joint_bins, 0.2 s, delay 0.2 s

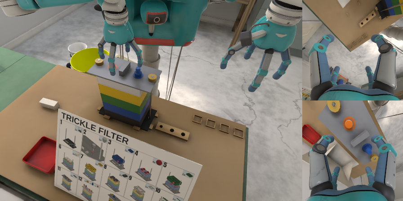R joints 90 42 -61 105 100 -101 9, 397 -98 348, 1 0 -100, 26 97 0, 111, tips 0 -62 124, 62 0 124, 0 62 124, -62 0 124. L joints 101 54 -71 76 -75 104 -59, 517 241 427, 1 0 -100, -25 -97 0, 111, tips 0 62 123, 62 0 124, 0 -62 124, -62 0 124. Torso joints 481. Base. Camera 862 -15 702, -65 3 -76, -1 100 5

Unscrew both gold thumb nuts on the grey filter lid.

128 138 126 141 133 131 203 176 128 131 128 122 128 128 128 122 128 134 128 128 124 117 134 143 126 125 83 176 128 124 128 124 128 128 128 132 128 132 128 128 128 129 128 128
